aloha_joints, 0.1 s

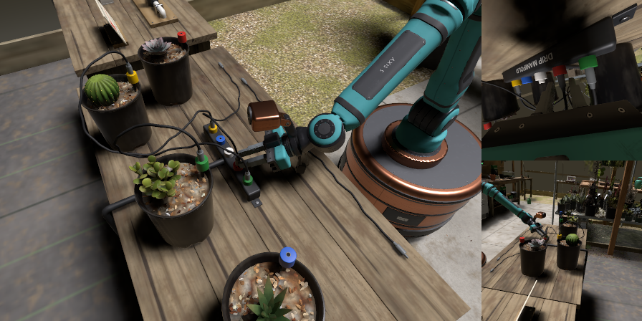R joints -8 15 109 -99 31 116, 914 10 75, 82 -40 -42, 44 90 0, 28. Camera 1134 459 685, -27 -57 -78, -90 44 -1
[-0.147, 0.259, 1.909, -1.727, 0.549, 2.031, 0.25]

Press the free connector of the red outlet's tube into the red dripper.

[-0.158, 0.177, 1.924, -1.393, 0.524, 1.714, 0.25]
